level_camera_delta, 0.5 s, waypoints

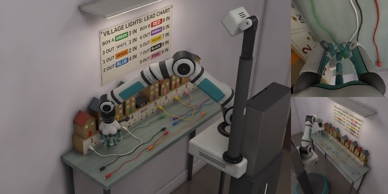R -156 1313 1793, 5 99 11, -45 12 -88, 19, tips 0 -16 147, 15 -5 146, 12 14 147, -12 14 147, -15 -5 146. Base. Camera 2229, 1 50 86, 100 -1 0

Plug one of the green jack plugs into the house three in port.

R525482533499562505484t500499500i500500500m489497496r511497496l499500500
